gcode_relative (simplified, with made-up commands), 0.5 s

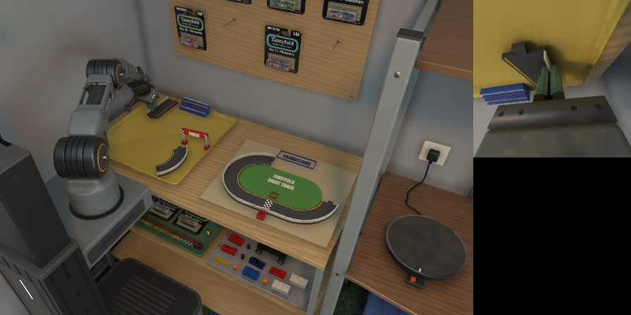R 655 281 37, 38 -1 -93, 3 100 0, 2. Base. Camera -428 -750 975, 66 37 -65, 49 -87 0

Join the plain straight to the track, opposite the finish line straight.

G91 G1 X0.1 Y0.2 Z28.4 A0.0 B0.0 C0.0 S2.9
